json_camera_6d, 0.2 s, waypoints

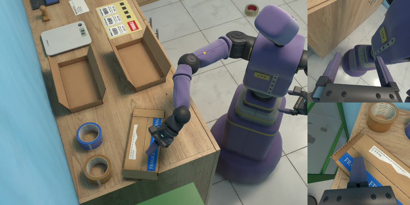R -15 177 1286, -63 74 24, -66 -67 35, 0. L 485 -4 1303, -55 -13 82, 55 -80 25, 68. Camera 1231, -4 -57 -82
{"right": {"position": [-0.015, 0.177, 1.286], "rotation": [-0.419, -0.062, -0.906, -0.657, -0.668, 0.350], "gripper": 0.000}, "left": {"position": [0.485, -0.004, 1.303], "rotation": [-0.623, -0.592, -0.511, 0.553, -0.796, 0.248], "gripper": 0.068}}

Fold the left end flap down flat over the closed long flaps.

{"right": {"position": [-0.011, 0.203, 1.261], "rotation": [-0.242, -0.074, -0.968, -0.762, -0.602, 0.237], "gripper": 0.000}, "left": {"position": [0.485, -0.004, 1.303], "rotation": [-0.623, -0.592, -0.511, 0.553, -0.796, 0.247], "gripper": 0.068}}
